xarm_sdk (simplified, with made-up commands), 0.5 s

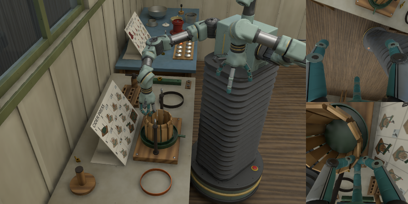R 587 -153 884, -1 2 -100, 25 -97 -2, 2, tips 0 -13 146, 4 5 145, -6 5 144. L 399 232 1211, 0 0 -100, 0 -100 0, 142, tips 0 82 147, 71 -41 147, -71 -41 147. Base. Camera 1344 901 1926, -48 -64 -60, -79 62 -2
right.set_servo_cartesian([587.4, -153.0, 883.5, -178.8, 0.3, 14.3])
right.set_gripper_position(11)
right.move_thumb(0.0, -12.8, 145.6)
right.move_index(4.4, 4.6, 144.9)
right.move_middle(-5.8, 4.7, 144.1)
left.set_servo_cartesian([398.7, 231.9, 1211.1, 180.0, 0.1, 0.0])
left.set_gripper_position(850)
left.move_thumb(0.0, 82.0, 146.6)
left.move_index(71.1, -41.0, 146.5)
left.move_middle(-71.1, -41.0, 146.5)
base.move(0.0, 0.0, 0.0)

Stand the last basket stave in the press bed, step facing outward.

right.set_servo_cartesian([587.2, -153.7, 882.0, -178.8, 0.2, 14.3])
right.set_gripper_position(0)
right.move_thumb(0.0, -6.8, 142.6)
right.move_index(-2.6, -0.3, 139.9)
right.move_middle(1.2, 0.7, 140.1)
left.set_servo_cartesian([398.7, 231.9, 1211.1, 180.0, 0.0, 0.0])
left.set_gripper_position(770)
left.move_thumb(0.0, 70.0, 146.6)
left.move_index(60.1, -35.1, 146.5)
left.move_middle(-60.1, -35.0, 146.5)
